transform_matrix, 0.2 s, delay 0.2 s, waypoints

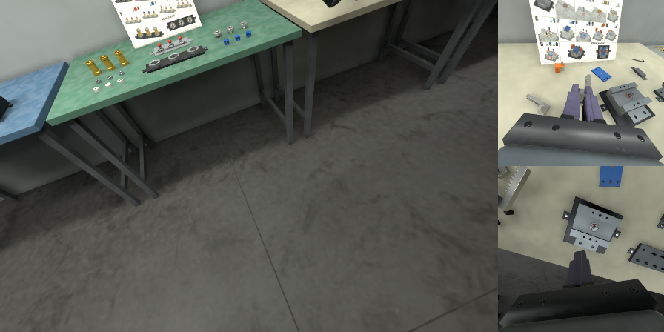R 515 -294 1021, 0 0 -100, 51 -86 0, 0. L 553 -112 996, 82 -38 -42, -42 -91 0, 12. Base. Camera -649 905 1301, 61 -7 -79, -33 -93 -17
right matrix: 0.862 0.507 0.000 0.515 0.507 -0.862 0.001 -0.294 0.001 -0.001 -1.000 1.021; gripper: 0.000
left matrix: 0.384 -0.421 0.822 0.553 -0.179 -0.907 -0.381 -0.112 0.906 -0.001 -0.424 0.996; gripper: 0.012
base: 0.000 0.000 0.000

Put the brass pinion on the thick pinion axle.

right matrix: 0.862 0.507 0.001 0.515 0.507 -0.862 0.001 -0.294 0.001 -0.001 -1.000 1.021
left matrix: 0.383 -0.421 0.822 0.553 -0.179 -0.907 -0.381 -0.112 0.906 -0.001 -0.423 0.996; gripper: 0.000
base: -0.007 0.027 0.027
